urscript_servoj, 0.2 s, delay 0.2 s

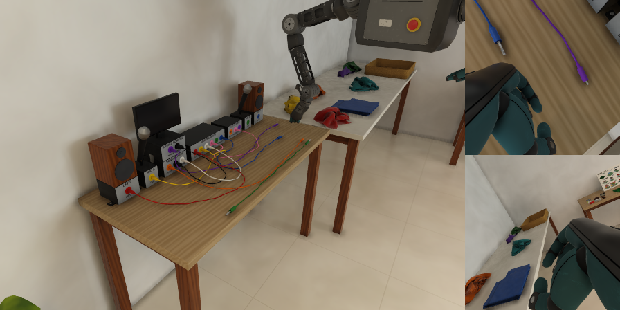R joints -33 46 -12 134 67 -15 26, 345 -98 369, 8 89 -44, 99 -2 15, 9, tips 18 30 106, 18 64 108, 7 43 75, -10 40 66. L joints -34 75 -60 107 -11 -53 -75, 27 515 74, 62 44 -65, 75 -8 66, 8, tips 18 -30 106, 18 -64 108, 6 -43 74, -10 -40 66. Torso joints 611. Base. Camera -1373 -566 726, 57 68 -46, 76 -65 -1
servoj([-0.5727, 0.8026, -0.2097, 2.3416, 1.1734, -0.2577, 0.4575]) # right
rq_move(232) # right
set_thumb([0.018, 0.030, 0.106]) # right
set_index([0.018, 0.064, 0.108]) # right
set_middle([0.007, 0.043, 0.075]) # right
set_ring([-0.010, 0.040, 0.066]) # right
servoj([-0.5850, 1.3101, -1.0416, 1.8644, -0.1984, -0.9239, -1.3039]) # left
rq_move(233) # left
set_thumb([0.018, -0.030, 0.106]) # left
set_index([0.018, -0.064, 0.108]) # left
set_middle([0.006, -0.043, 0.074]) # left
set_ring([-0.010, -0.040, 0.066]) # left
set_torso([0.611])
set_base([0.000, 0.000, 0.0000])

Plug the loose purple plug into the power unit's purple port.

servoj([-0.5731, 0.8017, -0.2091, 2.3418, 1.1718, -0.2584, 0.4578]) # right
rq_move(231) # right
set_index([0.017, 0.064, 0.108]) # right
servoj([-0.5906, 1.2912, -1.1344, 1.7351, -0.3668, -0.9988, -1.5852]) # left
rq_move(231) # left
set_middle([0.006, -0.043, 0.075]) # left
